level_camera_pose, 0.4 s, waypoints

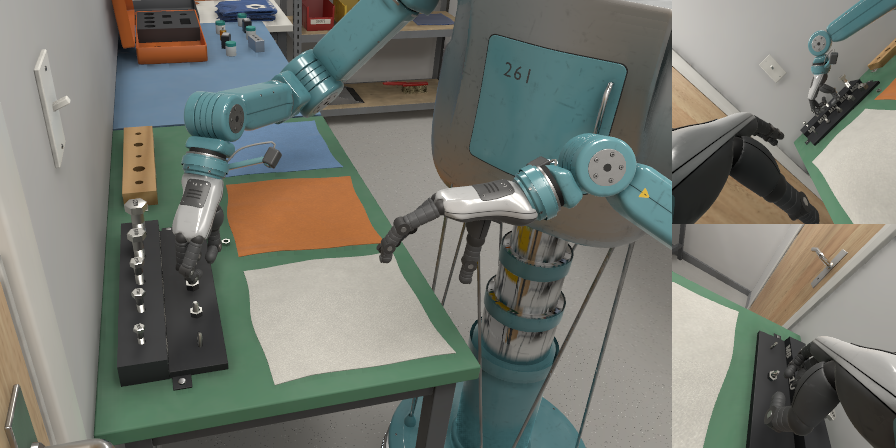R -170 550 737, -1 100 0, -26 0 -97, 14, tips 17 26 107, 17 68 108, 7 43 74. L 128 447 632, -41 91 -6, 90 42 15, 96, tips 15 12 123, 21 -106 124, 4 -106 125. Base. Camera 1430, 2 53 85, 100 -4 0
R457638434499600500474500403014t500500500i500500500m500500500 L532612408459591494590542515096t500500500i500500500m500500500 B500500500

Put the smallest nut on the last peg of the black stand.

R458643470500600500474500403012t500502499i500498499m499500500
